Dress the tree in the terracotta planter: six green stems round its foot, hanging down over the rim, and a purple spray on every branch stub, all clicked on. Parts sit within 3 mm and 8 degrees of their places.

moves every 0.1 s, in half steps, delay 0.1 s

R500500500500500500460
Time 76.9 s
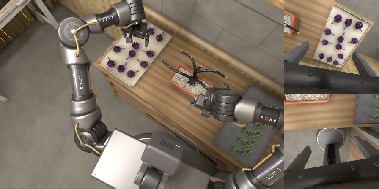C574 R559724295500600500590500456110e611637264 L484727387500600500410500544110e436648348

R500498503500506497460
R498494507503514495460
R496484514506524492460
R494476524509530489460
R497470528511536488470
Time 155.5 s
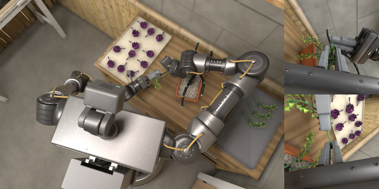C574 R521759369476584549435448556007e594675324 L514761360583491556524416450016e401765348

hold
R500500500500500500520 L500498500502500499494
hold
hold
L499500498
hold
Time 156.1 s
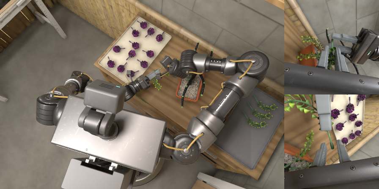C574 R521759369476584549435448556027e594675324 L514760361582490556523416450016e401765348

hold
R504488492500498500500
R510466478499496498500
R521450466495490494500 L502502499502502506500
R528450461491482489500 L503502495507504512500
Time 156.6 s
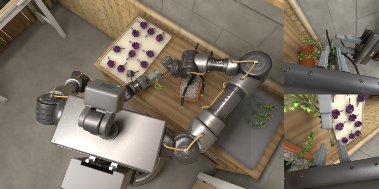C574 R522756366475584548434449555027e595673323 L514761360583490556523416450016e401765348

R535458461484474484500 L509504489511508519500
R540464464483470483500 L520506483515510527500
R547466466482470481509 L529510478517512533500
R551468465482470481500 L538510474518514534500e527474532
R557464463482470481500 L541512471517516536500e532468536
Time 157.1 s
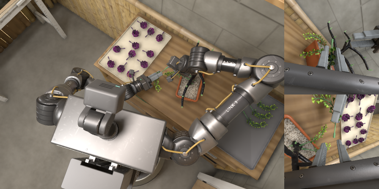C574 R531746357478592532417465544031e599662314 L518762357587501549535428440016e402762352

R562462461482470481500 L541512471517516536500e536466537
R569460461483468480500 L541514471517518536500
R573458460485468482500e513458450 L539514472515518534500
R579454457485468482500 L536514475515518534500
R581452456483470483500 L531516474518518534500
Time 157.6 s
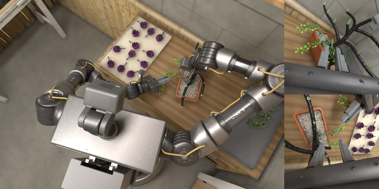C574 R547737348487598515404484524036e603652303 L528765350590521538543449425016e411755360

R579452457486470483500 L526516475520518533500
R573458462487470485500 L522516476520518533500
R560472468488472486500 L517514480520516533500
R545488476490476488500e494478484 L513514481521516532500
R528500484494484492500e492480491 L510516481521516532500
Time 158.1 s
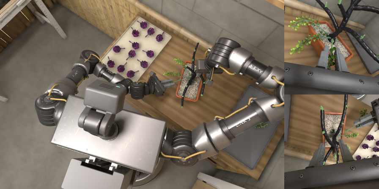C574 R563728339496600503400496503036e606645292 L533769345587537531542472414016e420744368

L507516484522516529500
L507516486521512525500
R500500500 L509518492518510521500
L510514497513506515500
L507508499
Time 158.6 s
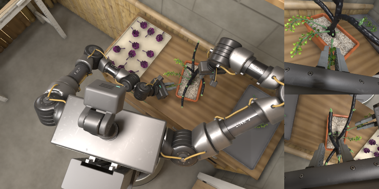C574 R567728337499600500400499496036e605643291 L536773342580552530535498407016e428736371

hold
hold
hold
hold
R500526500499500498500
R500554500 L501500502
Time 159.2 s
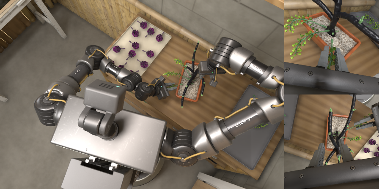C574 R567728337499600500400499496036e605643291 L536774342580553530535501406016e429736370

R499566498499500498500 L511504504
R500560500 L521508506
R500550500 L526510507
R500540497 L524510506
R499532498 L519508507
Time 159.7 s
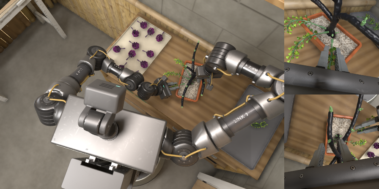C574 R567742337500600500400500496036e607650296 L540775343580553530535500406016e431737369

R500526500 L515506506
R500516500 L509504505
R500506500 L504502502
hold
R499500498500500500464
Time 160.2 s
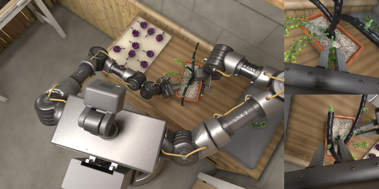C574 R567746337500600500400500496036e607654298 L543776344580553530535500406016e434737368

hold
R500500500
hold
hold
hold
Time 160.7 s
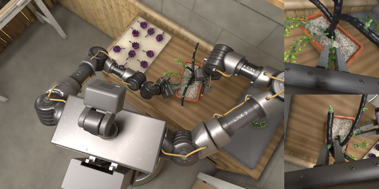C574 R567746337500600500400500496013e607654298 L543776344580553530535500406016e434737368

hold
R500504500
R500508500
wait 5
L504502502497500500500
L507504505497502500500
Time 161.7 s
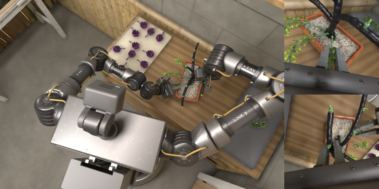C574 R567746337500600500400500496013e607654298 L543776344580553530535501406016e434737368

L511506507
L511506507
L512504505
L511504504
L511504504
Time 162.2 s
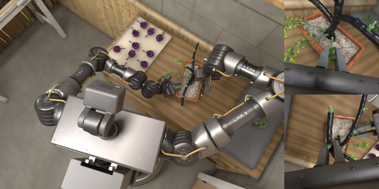C574 R567746337500600500400500496013e607654298 L545777345580553529534499406016e434737368

L511506504
L512506505
L515506506
L519508507
R501502502 L501502502
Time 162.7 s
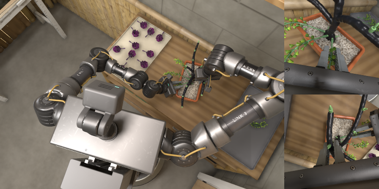C574 R567746337500600500400500496013e608654298 L546778346580553529534499406016e436737367

hold
hold
hold
hold
hold
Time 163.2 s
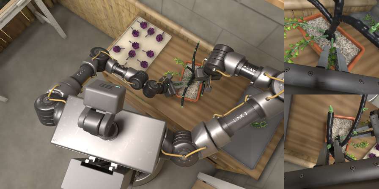C574 R567746337500600500400500496013e608654298 L546778346580553528534499406016e435737368

L499500498
L496500498
hold
hold
L500500500
hold
hold
hold
L498500501500500500511
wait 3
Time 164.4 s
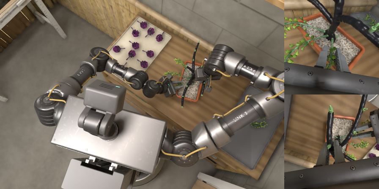C574 R567746337500600500400500496013e608654298 L546778346580553528534499406026e435737368

L499498498
L478486492
L452470483
L421454480493500495500
L406448485484502490500
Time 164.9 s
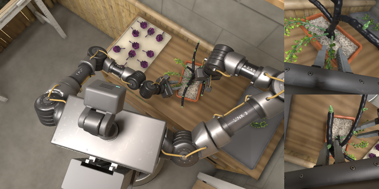C574 R567746337500600500400500496013e607654298 L541774343580553528534499406027e433737369

L395456502476502481500
L393468519474500472509
R498502501500510500500 L392480536476498465500
R498502501500522500500 L392486549481494461500
R496502501500536500500 L393490559485492460500
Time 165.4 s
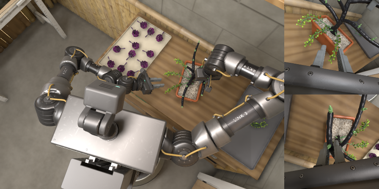C574 R567746337500600500400500499013e608654298 L516766346589541519531476408035e402740372

R496502501500544500500 L389494561488492461500
R494502499500546500500 L391494560489492462500e358492449
R496502501500550497500 L389494561486492462500e372480450
R496502501500552497500 L394490554485494463500e391474453
R496502501500552497500 L402488545485496466500e409474456
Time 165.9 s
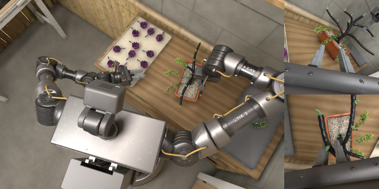C574 R566746337499600500404500529017e608655298 L490764360596515522527456414036e366742360

R493504501499554498500 L425488532486498470500
R490504498500554497500 L450490518487500475500
R486504499500554497500 L476494509490500485500
R480502498500554497500
R476502499499556496500e481488524 L500500500499500498500
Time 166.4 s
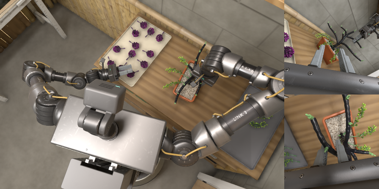C574 R563747336498600500420499560023e607655299 L476762365597498523517443420036e351738352

R474500501501554494500
R475498505501554494500
R475498505498554494500
R478498505496554495500
R480496507496554495500
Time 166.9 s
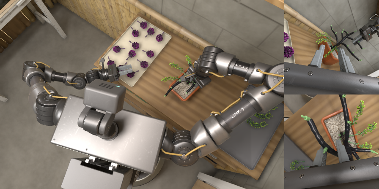C574 R556747337498600501447498585025e604654303 L476762365597497523517443420036e351738352

R481496508499554496500
R479496510499554496500e473486527
R479494510497554497500 L499498498
R481494511497554497500
R482494513497554497500 L499500498
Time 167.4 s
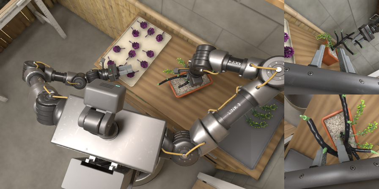C574 R551748339499600501481499598025e600653309 L476762365597498523517443420036e351738352

R483492514496552498500
R484492516497552500500
R486492517497552500500
R486492517497552500500
R487492519497552500500e477490516
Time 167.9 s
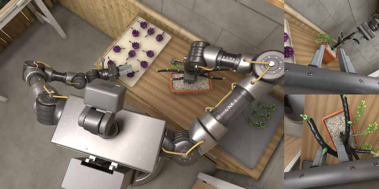C574 R547748344499600501517499598024e596653314 L476762366597498523517443420036e351738352

R489490517497554500500
R490490519497552500500
R493490519496552501500
R493490519497552500500
R495490519497552500500
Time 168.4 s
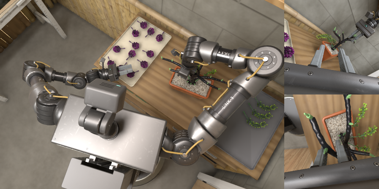C574 R545748349500600501552499586022e592653318 L477762366597498523517443420036e351738352

R495490519498552501500
R498490523498552501500
R498488523498552501500
R501488523498552501500
R501488523500552503500e497498503
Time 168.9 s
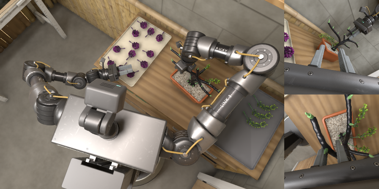C574 R545748355501600501579499561021e590655321 L477762366597498523517443420036e351738352

R504490520498550501500e495496504
R504488520500548503500e497500503
R505488519498544501500e498500501
R506488516498540504500e502502499
R504488515500534503500e502500499
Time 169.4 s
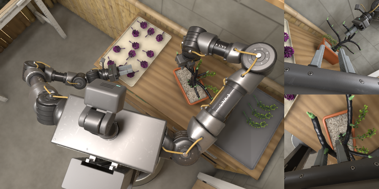C574 R547748360501600501595499532020e589655322 L477762366597498523517443420036e351738352

R502488509500528503516e502500499
R498488504500508503500e500496497
R496488501500486503500
R500496500498468501500
R503498500498462501500
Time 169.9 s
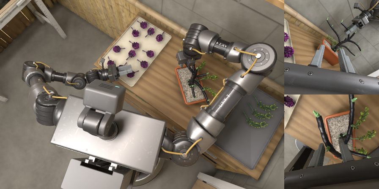C574 R547746362500600501596500528036e589655322 L476762365597497523517443420036e351738352

R503490500498472501500
R500476500500486500500
R499450498
R499426498
R499412498e488440473
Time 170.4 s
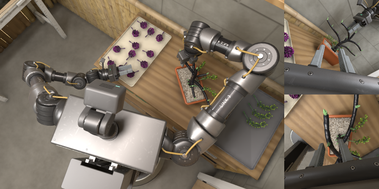C574 R548740362500600500590500543036e589652321 L476762365597498523517443420036e351738352

R500414500e479426468
R500440500e479442475
hold
hold
hold
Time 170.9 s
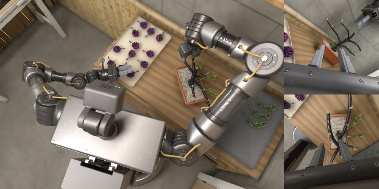C574 R547726362500600500590500543036e585640315 L476762365597497523517443420036e351738352

hold
hold
R500498500500490500491
R503498500500480500500
R510500502498470501500
